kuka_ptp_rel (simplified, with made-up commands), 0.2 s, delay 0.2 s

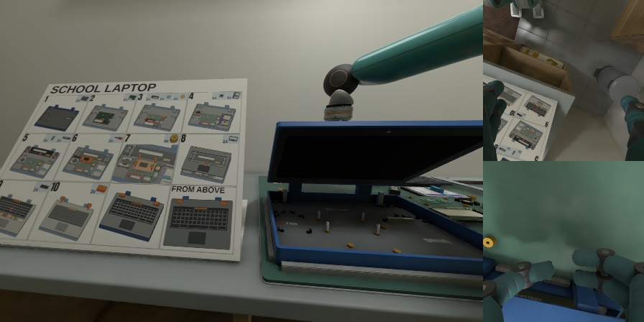R joints 106 85 -86 98 99 -78 126, 515 -350 46, -1 -1 -100, 0 -100 1, 18, tips 0 -18 130, 12 17 130, -12 17 130. L joints 77 99 -17 119 117 -112 -39, 366 343 242, 0 0 -100, 1 100 0, 126, tips 0 75 145, 12 -74 147, -12 -74 147. Torso joints 403. Base. Camera 188 -24 166, 95 -25 -18, -25 -97 0

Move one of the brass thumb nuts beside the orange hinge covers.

R: PTP_REL {A1 0.27, A2 -4.99, A3 0.72, A4 -1.36, A5 -0.74, A6 -0.40, A7 3.79}
R: GRIP(17.8)
